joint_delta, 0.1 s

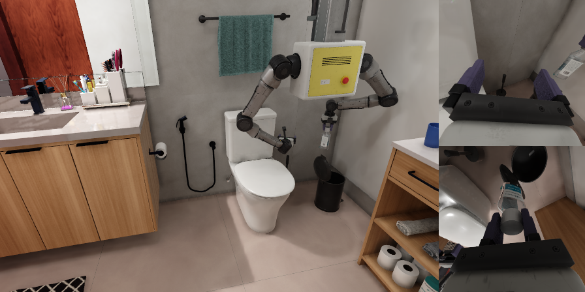R joints 6 55 -54 124 -145 80 83, 259 -265 702, 0 0 -100, -41 -91 0, 35. L joints 19 30 -107 93 -88 -69 -58, 256 44 665, 85 -52 -5, -52 -85 1, 94. Torso joints 332. Base. Camera -1213 801 1385, 89 -16 -44, -19 -98 -3

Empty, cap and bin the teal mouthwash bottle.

R460560525478519422501465 B500500500
